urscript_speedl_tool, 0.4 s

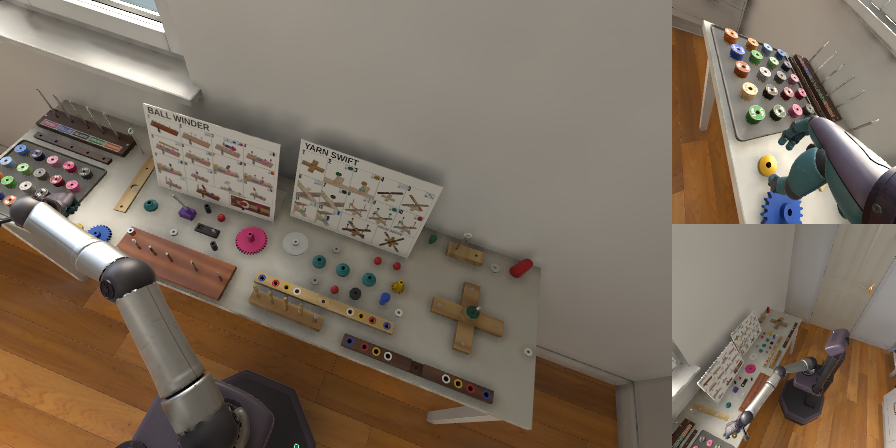R -713 1003 553, 1 100 0, -40 0 92, 46, tips 15 16 124, 24 78 125, 6 78 125, -10 40 66, -22 39 60. Base. Camera 1058, 9 86 50, 100 -10 0

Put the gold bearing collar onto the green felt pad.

speedl(in_tool([-0.005, -0.003, 0.000, 0.00, 0.00, 0.00]), a=5)
rq_move(131)
set_thumb([0.000, 0.000, 0.000])
set_index([0.000, 0.000, 0.000])
set_middle([0.000, 0.000, 0.000])
set_ring([0.000, 0.000, 0.000])
set_little([0.000, 0.000, 0.000])
set_base([0.000, 0.000, 0.000])
